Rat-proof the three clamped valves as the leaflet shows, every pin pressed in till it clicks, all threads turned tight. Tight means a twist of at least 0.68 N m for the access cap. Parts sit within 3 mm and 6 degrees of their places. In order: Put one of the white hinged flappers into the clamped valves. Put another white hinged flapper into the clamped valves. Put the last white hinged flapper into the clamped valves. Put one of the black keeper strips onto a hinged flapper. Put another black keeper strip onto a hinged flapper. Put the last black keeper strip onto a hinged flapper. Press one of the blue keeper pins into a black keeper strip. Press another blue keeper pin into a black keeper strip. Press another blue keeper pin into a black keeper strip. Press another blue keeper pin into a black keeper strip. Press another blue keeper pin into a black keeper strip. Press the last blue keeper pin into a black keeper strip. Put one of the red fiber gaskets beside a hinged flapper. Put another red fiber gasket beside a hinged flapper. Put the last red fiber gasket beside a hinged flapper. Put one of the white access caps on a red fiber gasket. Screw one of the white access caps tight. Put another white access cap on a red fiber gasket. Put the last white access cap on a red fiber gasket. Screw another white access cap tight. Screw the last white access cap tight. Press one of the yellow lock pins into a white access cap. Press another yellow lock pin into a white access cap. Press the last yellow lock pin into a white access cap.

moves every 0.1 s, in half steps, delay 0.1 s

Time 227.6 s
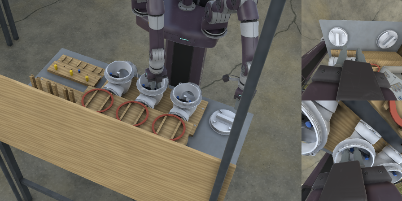C550 R515857570500600500407500464017e510739604 L605827518500600500444500417030e597720567

R497480504
R490458508e490470524
R468446520e476456536
R441450537500500500507e461456542
R419464547
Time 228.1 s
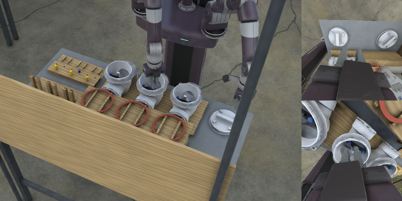C550 R509848574500600500407500464021e505732611 L605827518500600500444500417030e596720567

R406484557
R400494560
R400498560
R402500559
R400502560500500500500
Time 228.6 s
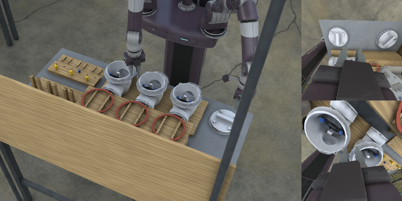C550 R487846587501600500407500464024e493727617 L605827518500600500444500417030e597720567

R400502560
R399504558
R399506558
R399510558
R399514558
